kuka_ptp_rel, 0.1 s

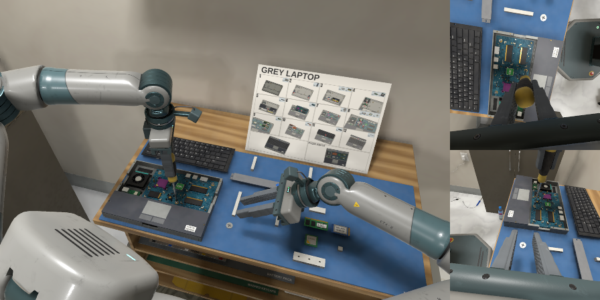R joints 84 75 -87 131 -66 42 -35, 467 -183 940, 15 78 -61, 98 -19 -1, 32. L joints 113 20 -99 103 111 -84 -3, 542 24 998, 0 0 -100, -99 -11 0, 29. Torso joints 608. Base. Camera -56 -180 1696, 69 6 -72, 8 -100 0

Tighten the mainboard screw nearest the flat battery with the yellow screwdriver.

L: PTP_REL {A1 -1.01, A2 0.01, A3 1.33, A4 -0.10, A5 -0.67, A6 -1.08, A7 -10.87}
L: GRIP(19.6)
